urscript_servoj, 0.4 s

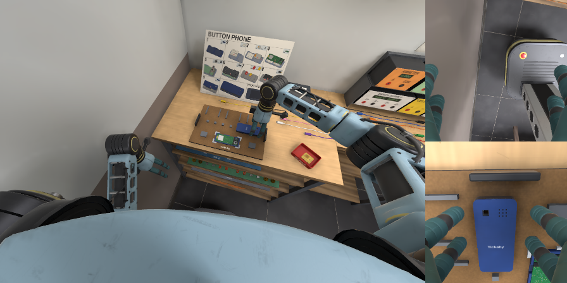R joints 68 31 -79 79 71 -86 -123, 530 -149 901, 0 0 -100, -99 16 0, 65, tips 19 -40 131, 19 42 131, -19 40 131, -19 -41 131. L joints -20 -1 12 134 4 -114 80, 289 292 853, 0 0 -100, 0 -100 0, 112, tips 19 66 131, 19 -66 131, -19 -66 131, -19 66 131. Torso joints 756. Base. Camera 120 8 1439, 50 6 -86, 12 -99 0
servoj([1.1814, 0.5352, -1.3774, 1.3802, 1.2429, -1.4968, -2.1541]) # right
rq_move(106) # right
set_thumb([0.019, -0.040, 0.131]) # right
set_index([0.019, 0.042, 0.131]) # right
set_middle([-0.019, 0.040, 0.131]) # right
set_ring([-0.019, -0.041, 0.131]) # right
servoj([-0.3472, -0.0137, 0.2167, 2.3304, 0.0667, -1.9877, 1.3895]) # left
rq_move(0) # left
set_thumb([0.019, 0.066, 0.131]) # left
set_index([0.019, -0.066, 0.131]) # left
set_middle([-0.019, -0.066, 0.131]) # left
set_ring([-0.019, 0.066, 0.131]) # left
set_torso([0.756])
set_base([0.000, 0.000, 0.0000])

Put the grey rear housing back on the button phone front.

servoj([1.1831, 0.5378, -1.3780, 1.3797, 1.2416, -1.4975, -2.1567]) # right
rq_move(120) # right
set_thumb([0.019, -0.037, 0.131]) # right
set_index([0.019, 0.035, 0.131]) # right
set_middle([-0.019, 0.033, 0.131]) # right
set_ring([-0.019, -0.035, 0.131]) # right
set_base([0.000, 0.000, 0.0003])
